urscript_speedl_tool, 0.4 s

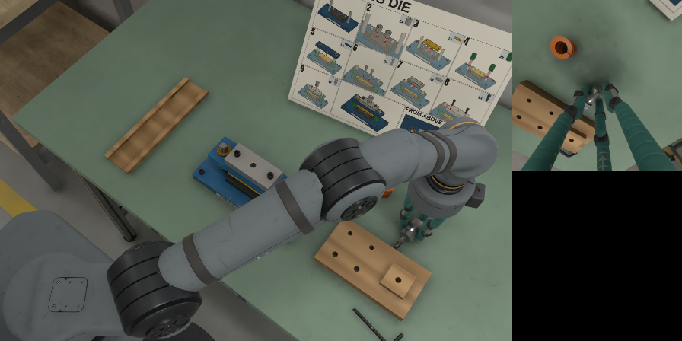R 289 949 391, 0 100 0, 72 0 70, 33. Camera 970, -4 88 48, 100 4 0

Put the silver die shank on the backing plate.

speedl(in_tool([0.000, -0.001, -0.012, 0.00, 0.00, 0.00]), a=5)
rq_move(255)
